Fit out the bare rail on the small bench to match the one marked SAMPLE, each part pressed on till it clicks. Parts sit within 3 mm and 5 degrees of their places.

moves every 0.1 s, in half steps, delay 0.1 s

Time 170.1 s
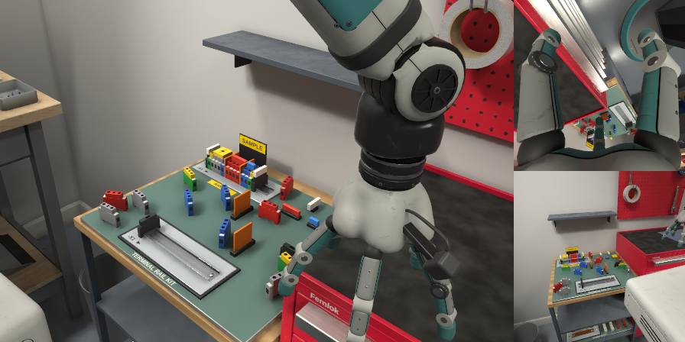C530 R533593348500600500421500561158t500410647i585472647m553573647r447573647l415472647e457466326

R498498498
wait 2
Re494506498
Re490512497
Re488514497
R498496500e486516497
Re484520497
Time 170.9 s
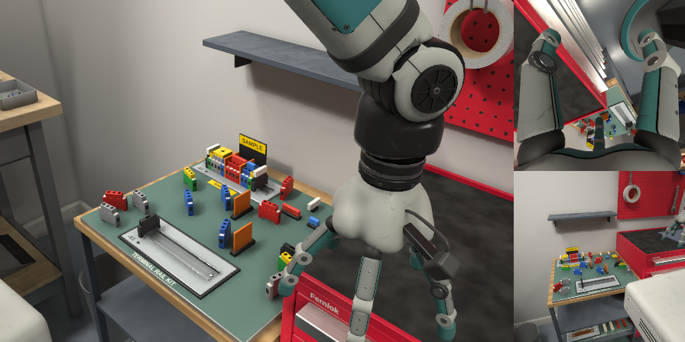C530 R533593348500600500421500561158t500410647i585472647m553573647r447573647l415472647e456468326

Re484522495
R500496498e482524495
Re482528495
Re480532495
Re480534495
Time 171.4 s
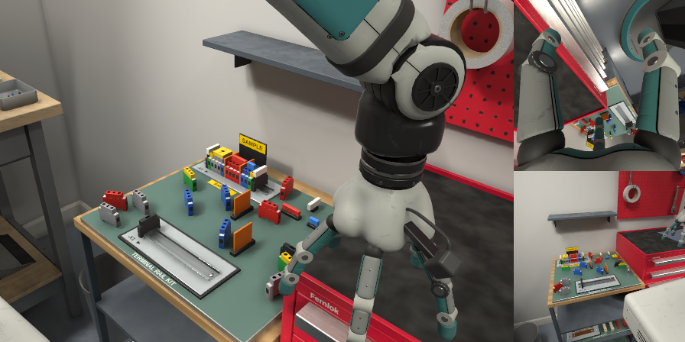C530 R533593348500600500421500561158t500410647i585472647m553573647r447573647l415472647e451474325

Re480534495
Re480534495
Re482536495
Re482536495
Re482536495
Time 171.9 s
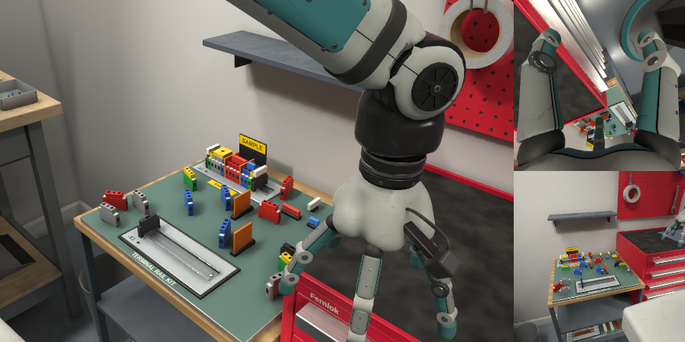C530 R533593348500600500421500561158t500410647i585472647m553573647r447573647l415472647e446484323

Re484536495
Re484536497
Re486538497
Re486538497
R498500498e486538497
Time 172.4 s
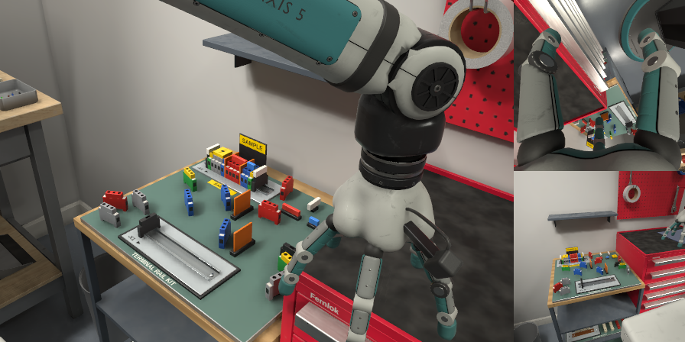C530 R533593348500600500421500561158t500410647i585472647m553573647r447573647l415472647e442493322

Re488538497
Re488538497
Re490538497
Re492534497
Re494528498
